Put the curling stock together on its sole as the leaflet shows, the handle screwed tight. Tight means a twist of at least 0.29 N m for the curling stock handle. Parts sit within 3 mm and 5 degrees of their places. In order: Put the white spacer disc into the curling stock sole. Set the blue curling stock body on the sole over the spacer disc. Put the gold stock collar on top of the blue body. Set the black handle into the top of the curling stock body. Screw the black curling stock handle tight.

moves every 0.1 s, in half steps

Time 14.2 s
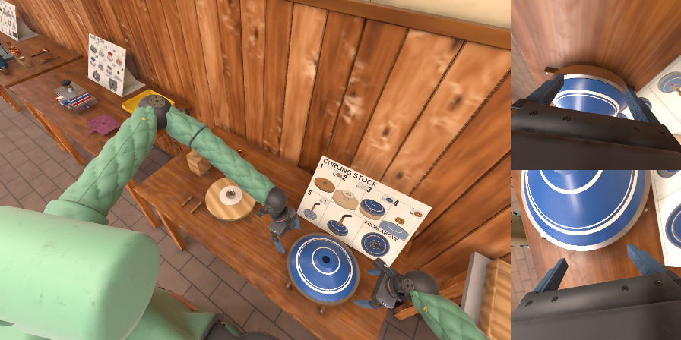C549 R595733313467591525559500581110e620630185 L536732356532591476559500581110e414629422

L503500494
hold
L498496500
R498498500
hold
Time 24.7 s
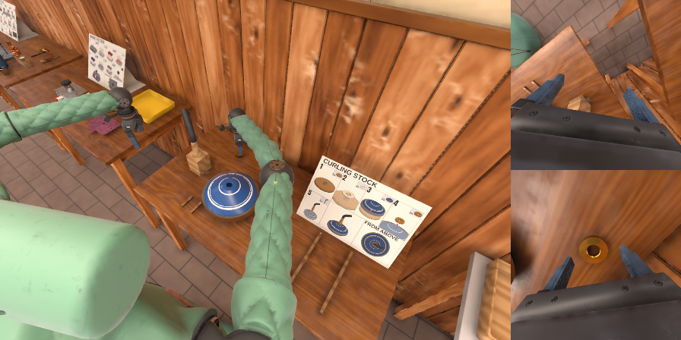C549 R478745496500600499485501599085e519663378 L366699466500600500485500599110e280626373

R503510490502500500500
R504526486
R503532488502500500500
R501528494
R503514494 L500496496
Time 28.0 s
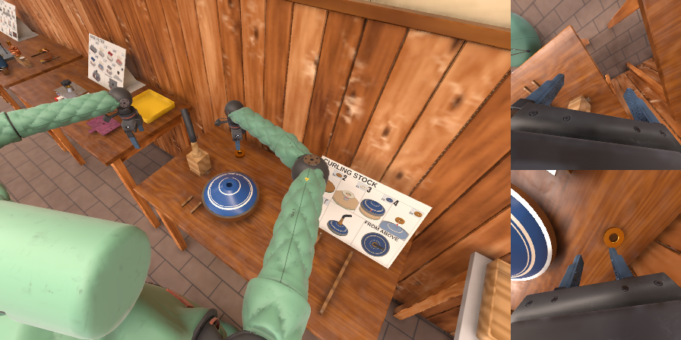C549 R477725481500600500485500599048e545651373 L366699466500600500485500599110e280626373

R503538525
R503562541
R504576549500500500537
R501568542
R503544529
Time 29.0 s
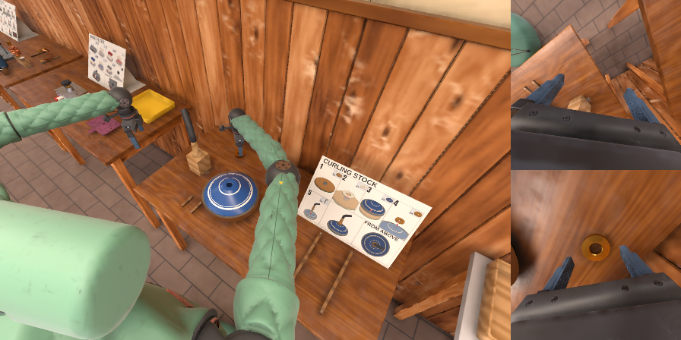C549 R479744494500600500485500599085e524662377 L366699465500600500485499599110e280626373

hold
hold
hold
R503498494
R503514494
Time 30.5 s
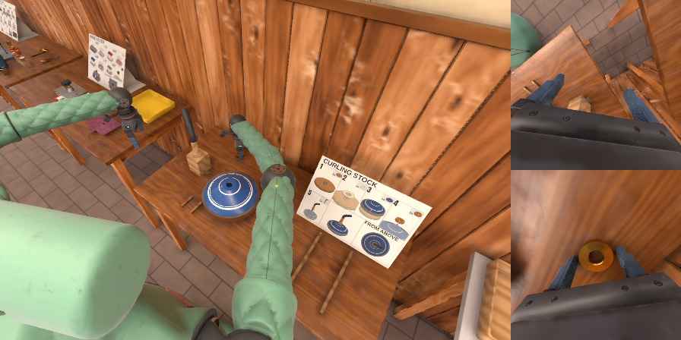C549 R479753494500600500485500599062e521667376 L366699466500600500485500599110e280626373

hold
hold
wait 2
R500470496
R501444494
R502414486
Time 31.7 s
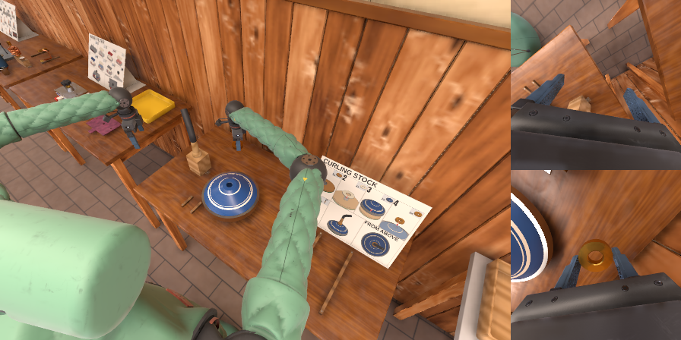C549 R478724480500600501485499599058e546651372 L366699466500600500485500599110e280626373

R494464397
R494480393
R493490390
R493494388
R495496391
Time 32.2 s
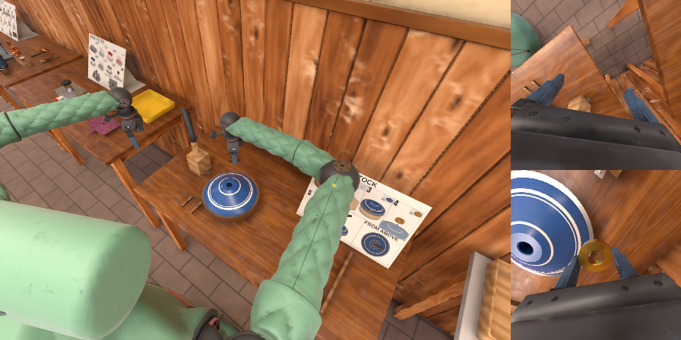C549 R475720451500600501485499599058e566648363 L366699466500600500485500599110e280626373

R495496389
R493496386
R493496390
R494496411
R498498433
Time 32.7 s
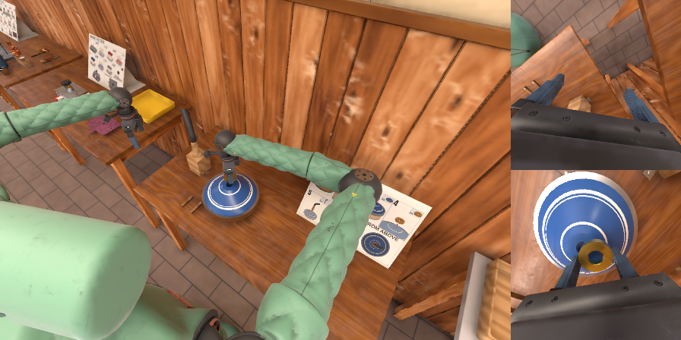C549 R472719423500600501485499599058e579648355 L366699465500600500485500599110e280626373

R498498464
hold
hold
hold
hold
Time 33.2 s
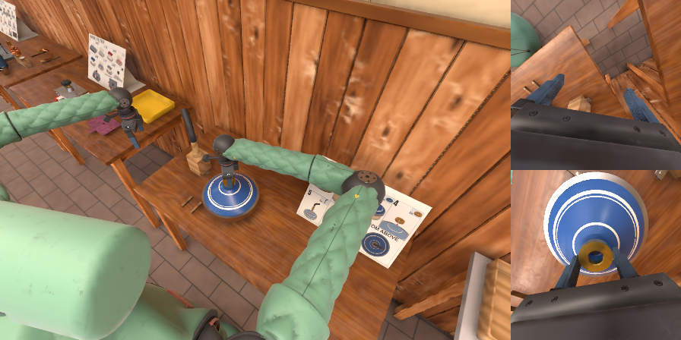C549 R472720419500600500485500599058e580649354 L366699466500600500485500599110e280626373

hold
R502496496
R505494493
hold
hold
hold
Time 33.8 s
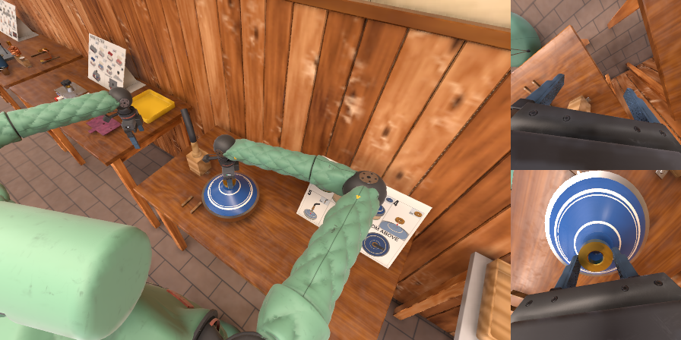C549 R472719418500600500485500599058e581649354 L366699466500600500485500599110e280626373

R498508502
R496520504
R498520502
R500514500
R502506498
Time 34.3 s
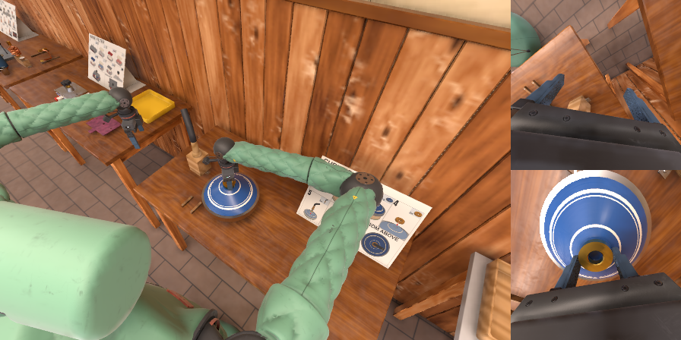C549 R472724419500600500485500599058e579651354 L366699466500600500485500599110e280626373

R502500498500500500517
hold
R500500498
hold
hold
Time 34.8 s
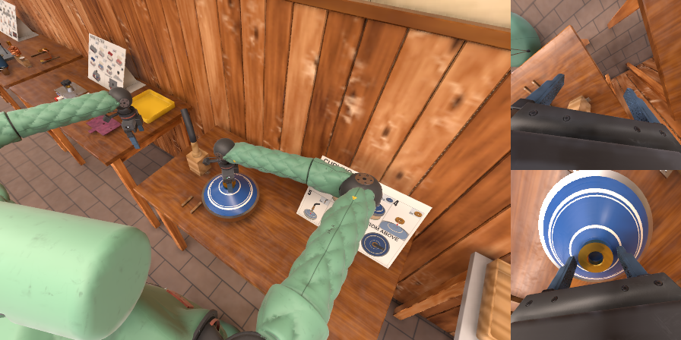C549 R472725419500600500485500599075e579652354 L366699466500600500485500599110e280626373

hold
R502474498502506500500
R500450502502516500500
R495438524500542500500
R489440545498570500500
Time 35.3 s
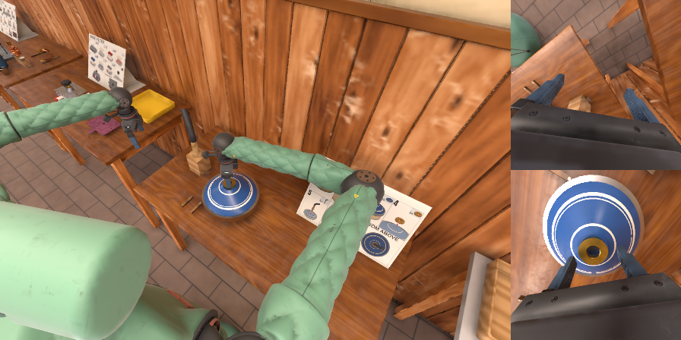C549 R471717422500600500501500600075e579648355 L366699465500600500485500599110e280626373

R485440563500582500500e456476531
R482446570500584500500
R481452572500582500500
R479452572502584500500
R472454565502582500500
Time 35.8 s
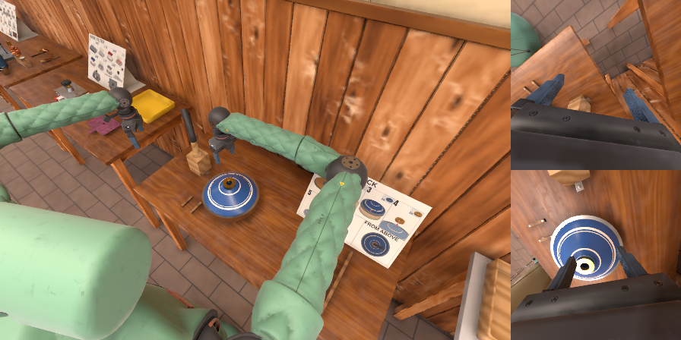C549 R467704440500600500567501574075e567642363 L366699466500600500485500599110e280626373

R463454560502580500500
R453452557502582500500
R446452550502582500500
R439452543500582500500
R436452535500582500500
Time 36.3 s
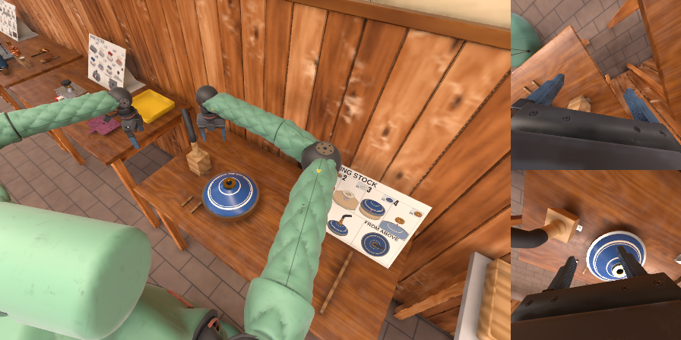C549 R453691458500600500600500497075e548636372 L366699466500600500485500599110e280626373

R432452530502584500500
R428454528502584498500
R427456522500584500500
R427458518500580500500
R442464515502566500500
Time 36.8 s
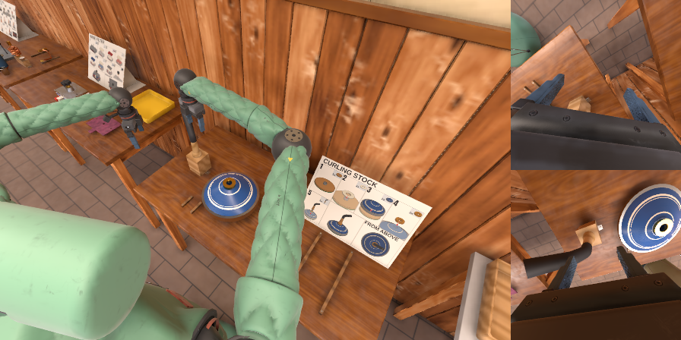C549 R433679466500600499568500427075e526629379 L366699466500600500485500599110e280626373

R459474509502546500500
R482484502502524500500
hold
hold
R502498498500500500500
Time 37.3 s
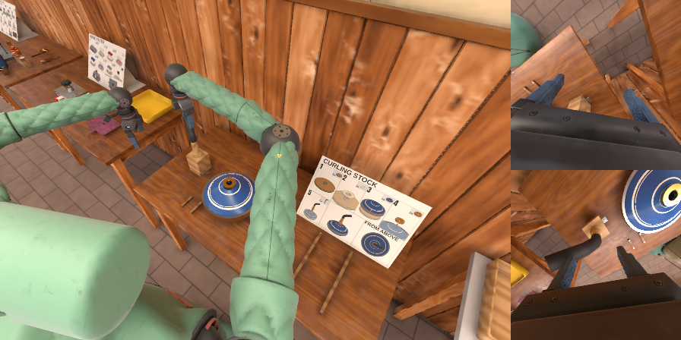C549 R428676468500600501550500413075e520627379 L366699466500600500485500599110e280626373

hold
R503498494 L500492496500498500500
R515500478 L504472496500482500500
R533504460 L510446497500464500465e511484513
R552508438 L532422498500444500500e520472522
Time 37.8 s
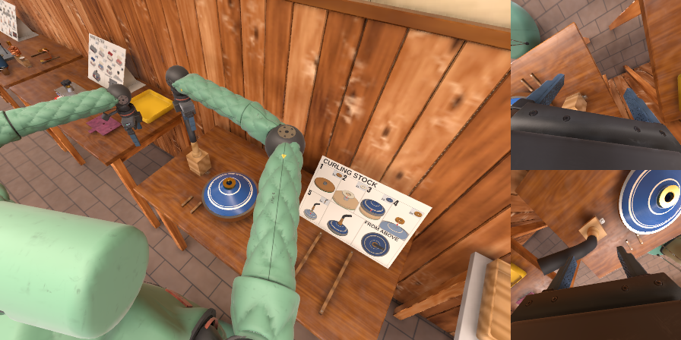C549 R430677464500600500550500413075e526627378 L366693466500600500472500596110e280625373

R564512421 L555414498500428500500e532466536
R568516415 L577426499500422500500e547464550
R566514417 L592446503500422500500e558462559
R566516417 L602466504500420500500e567466566
R566516415 L606480504500420500500e573466567
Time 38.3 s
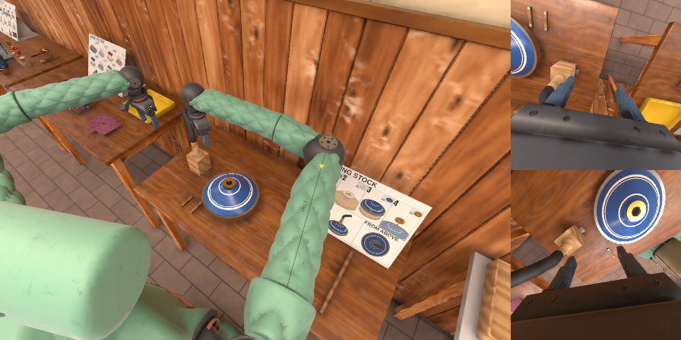C549 R448681442500600501550501413075e553629370 L388677466500600501415499553075e291615384

R564514415 L606490502500422500500e577466565
R566516415 L609494501500422498500e583472566
R568514415 L609494501500422498500e583476562
R569514413 L606496502502424498500e588478561
R567516413 L588496502502438500500e579484551
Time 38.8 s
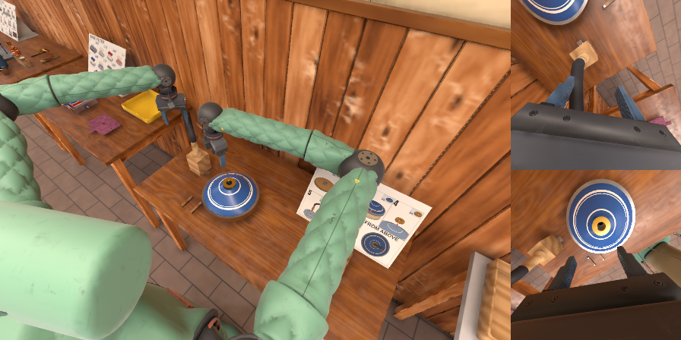C549 R466686419500600501550501413075e577632357 L418676467499600500402500481075e312606399

R564516415 L562496501500456498500e558492537
R564516417 L530498500500476498500
R564514415 L508498497
R564514415
R568514415
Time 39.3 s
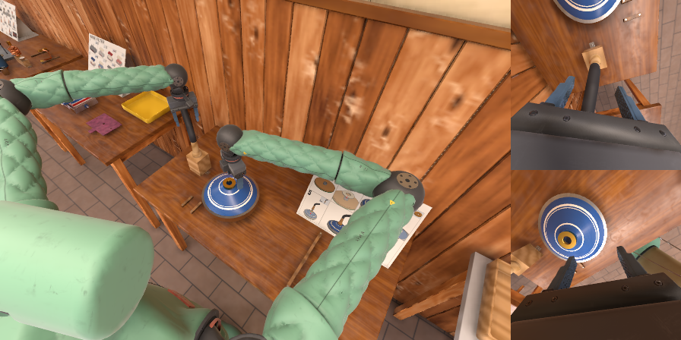C549 R483691396500600501550501413075e597635340 L426676467500600500408500461075e318604402

R570516416
R568516417
R566516417
R566514417498500500500
R566516415
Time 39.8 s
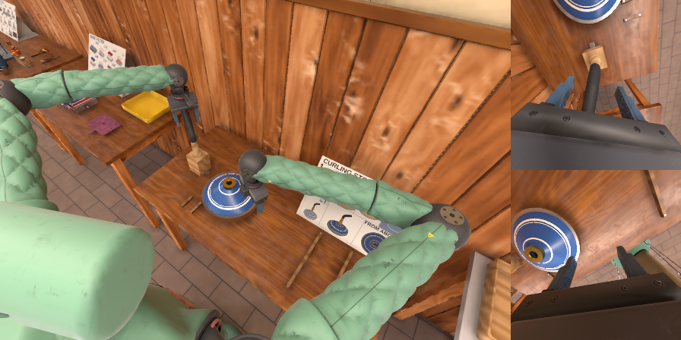C549 R501696373500600501550501413075e614639317 L427676467500600500408500461075e318604402

R562514421
R554512434498500500500e541508422
R540508452e529502443
R521504472
hold
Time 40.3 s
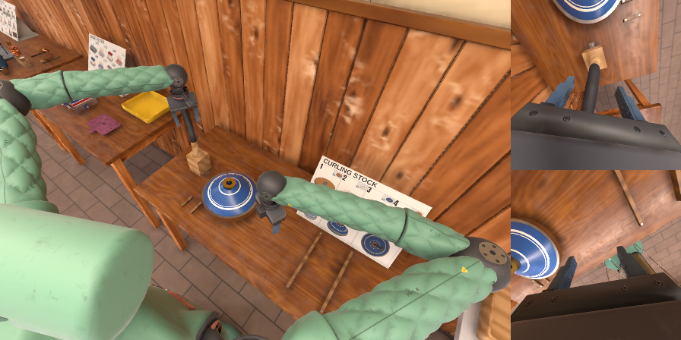C549 R513699357500600500550500413075e624641298 L427676467500600500408500461075e318604402

hold
hold
hold
hold
L501494494
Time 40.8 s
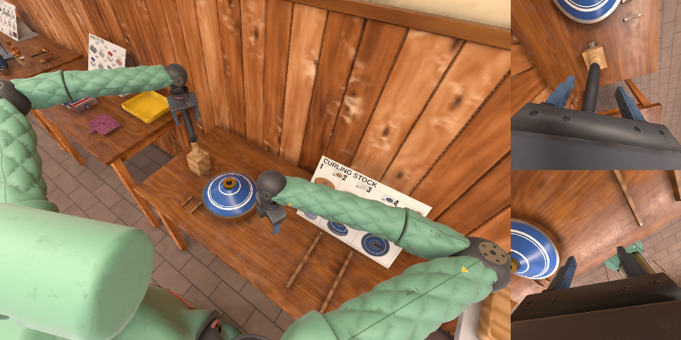C549 R513699357500600500550500413075e624640298 L427676467500600500408500461075e318604402

L503494494
hold
hold
hold
L500518500500498500500
L500542504
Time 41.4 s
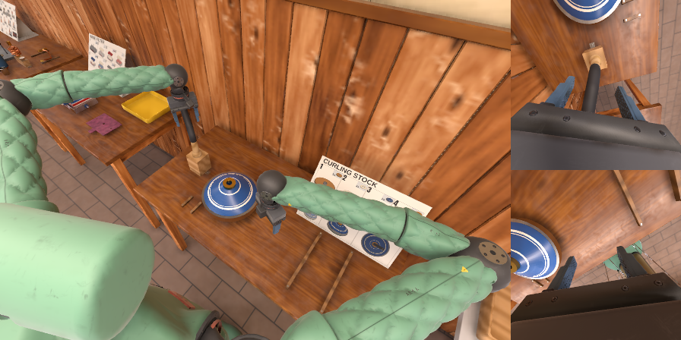C549 R513699357500600500550500413075e624640298 L427676467500600500408500461075e318605403

L500568504500498500500e520528520
L502578502e522528521
L502564498e520526518
L500544496e518522516
L500516496e515512512
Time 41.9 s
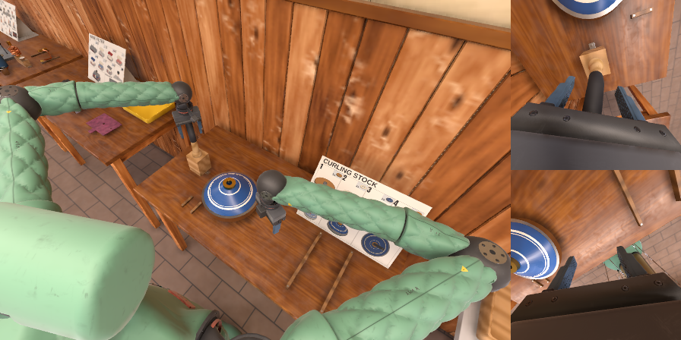C549 R513699358500600500550500413075e624640299 L427695468500600500409500460075e320611405

L500504496e513508510
Le515504510
L500496498500500500460
L500496498500500500460
L500498498500500500460
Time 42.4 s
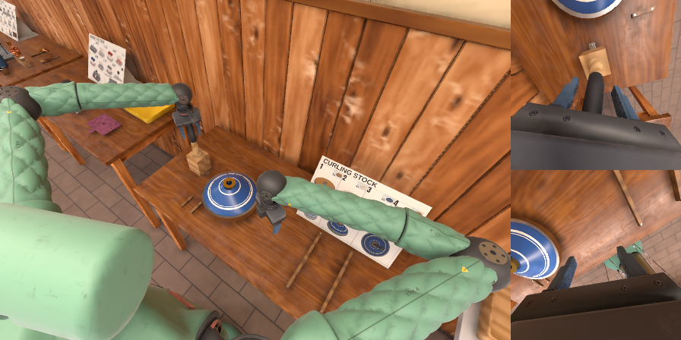C549 R513699357500600500550500413075e624640298 L427696468500600500409500460060e320611405

L500498498500500500465
hold
L500496496
hold
hold
L500480496
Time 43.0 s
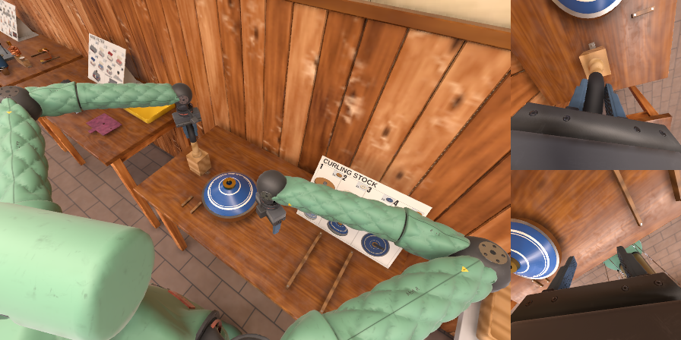C549 R513699357500600500550500413075e624640298 L427696468500600500409500460031e320611405

L500460496
L502432498
L502408498e510472499
L500396496e512464497
L505398495e514468500
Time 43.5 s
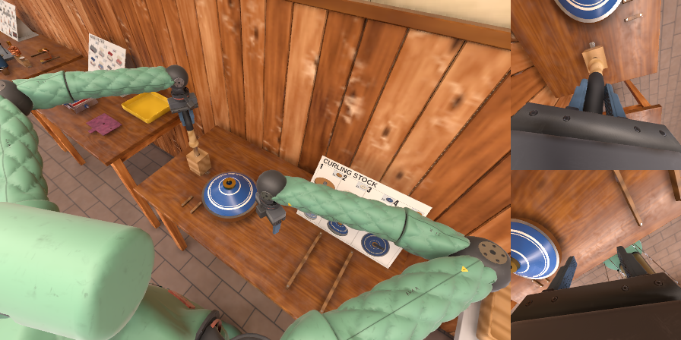C549 R513699357500600500550500413075e624640298 L427678468500600500409500460031e319605403

L521412478e518470502
L539432460e525472507
L555456444e535478514
L566476431e538482517
L571488424e546482519
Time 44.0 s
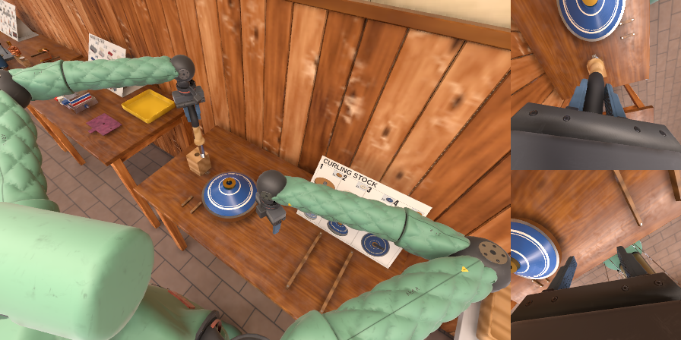C549 R513699357500600500550500413075e624640298 L439663454500600500409500460031e323597403

L571492424e548486522
L571494424e554486524
L569498426e556486523
L571500424e560486523
L571498424e564486524
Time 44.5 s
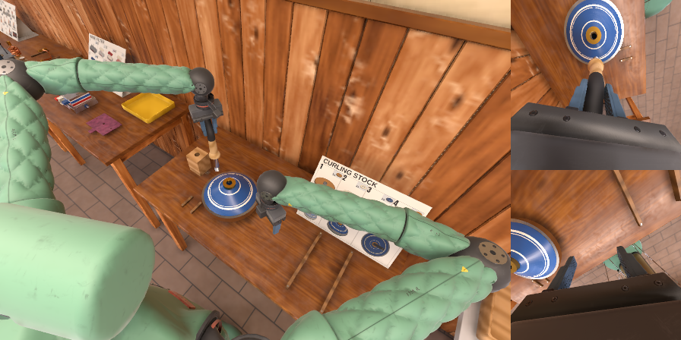C549 R513699357500600500550500413075e624640299 L459663433500600500409500459031e334592407

L565496429e562486521
L558498434e560488519
L546498449e550490516
L530496467
L512496483
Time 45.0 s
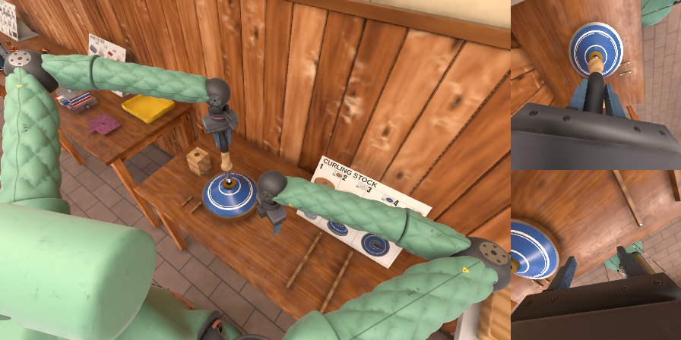C549 R513699357500600500550500413075e624640299 L472664419500600500409500460031e347587409

L501496494
hold
hold
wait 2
L498496500
hold
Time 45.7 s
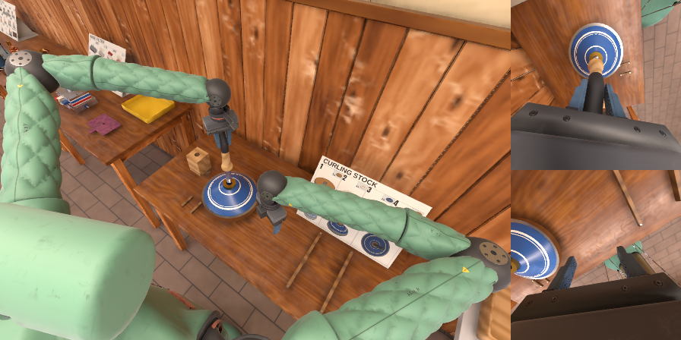C549 R513699357500600500550500413075e624640298 L471664419500600500409500460031e347587410

L496496500
hold
L498496498
hold
L498500498
L498506500498502500500
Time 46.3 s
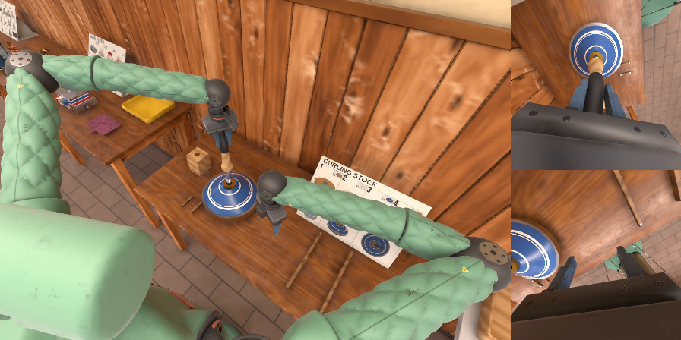C549 R513699357500600500550500413075e624640298 L471664420500600500409500460031e347587410

L498514500
L498520500
L498528500
L498542498
L498554498e516528516
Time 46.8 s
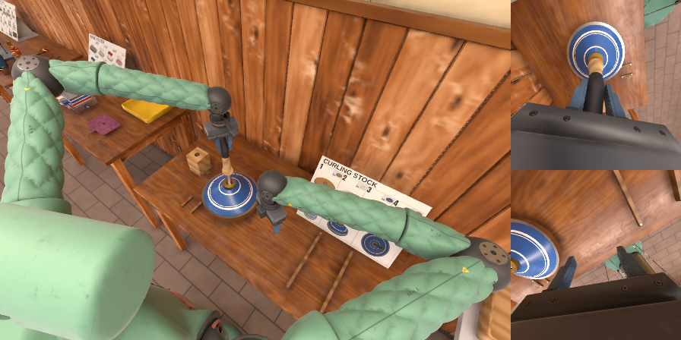C549 R513699357500600500550500413075e624640298 L471673420500600499408499460031e347592412

L498558498e518528516
L498550498e516530516
L498538496e515522512
L498528498
L498520498
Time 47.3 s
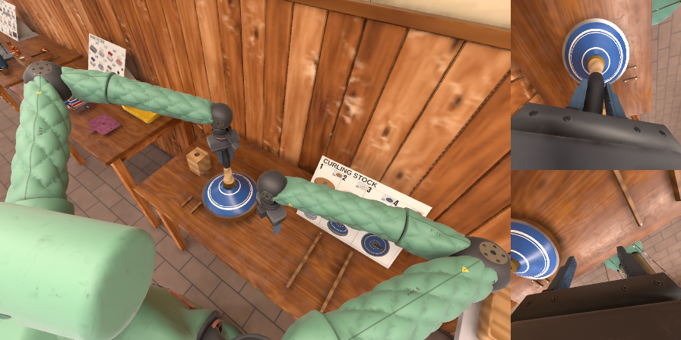C549 R513699357500600500550500413075e624640298 L471687420500600499408499460031e350597414

L498510498
hold
hold
L498502502500542500500
L498502502500586500500e505524509
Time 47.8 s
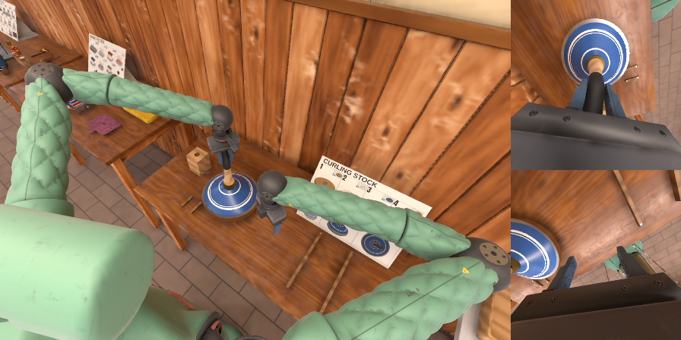C549 R513699357500600500550500413075e624640299 L471688419500600499406499465031e350599415

L498502502500598498500
L498504502500600498500e505524509
L498504502500602498500
L498506502500594498515e505526509
L498506502500558498500
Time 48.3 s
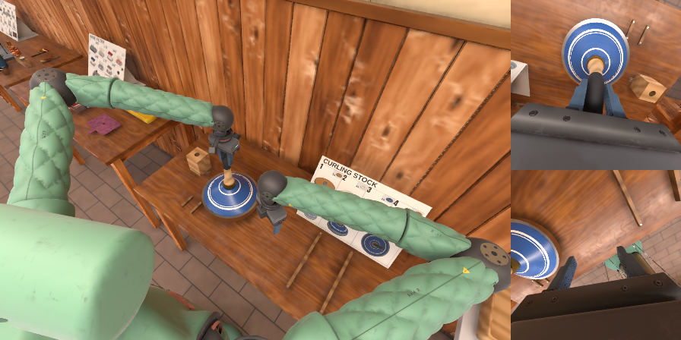C549 R513699357500600500550500413075e624640298 L472688419499600499421499561031e349603416

L498506502500520498500
L498502500
L496490496
L493466489
L488442482
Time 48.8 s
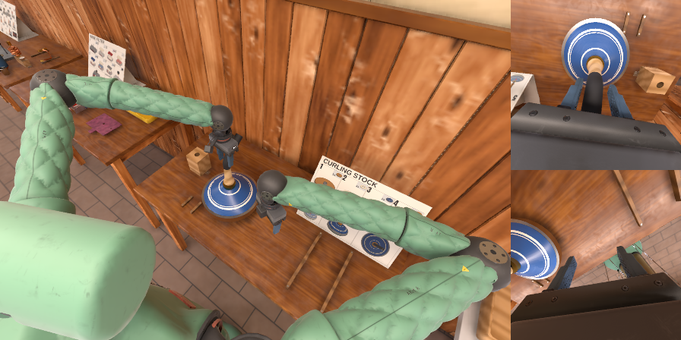C549 R513699358500600500550500413075e624640299 L471688420499600499426500568046e348603415

L477434475e478474485
L461440475500500500460e466478480
L446462496500500500460e454496481
L441488521500504500460e452514484
L458498551500516500473e472520495
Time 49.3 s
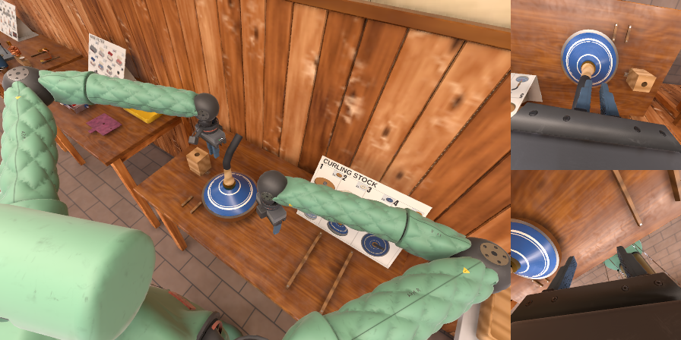C549 R513699357500600500550500413075e624640298 L461675417500600500427500568016e335599410

L484500571500528500500e501520506
L520500569500534500500e538514521
L552498556500538500500
L574496535502538500500
L581498512502536500500
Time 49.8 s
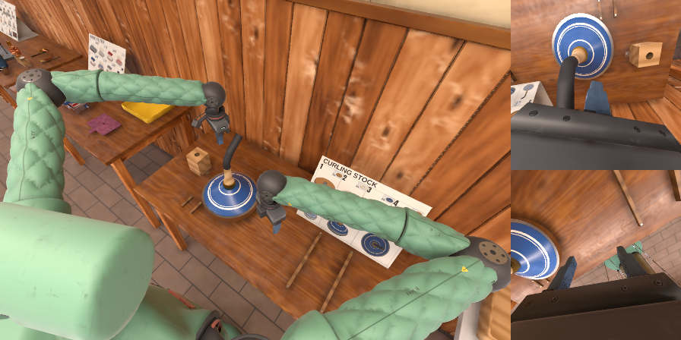C549 R513699358500600500550500413075e624640299 L468675434500600499452501588000e344602414

L582496487502536500500e587502528
L576496467500536500500e582500524
L564496439500536500500e566500518
L546498419502532498500e549502512
L515498407502522498500e522500505
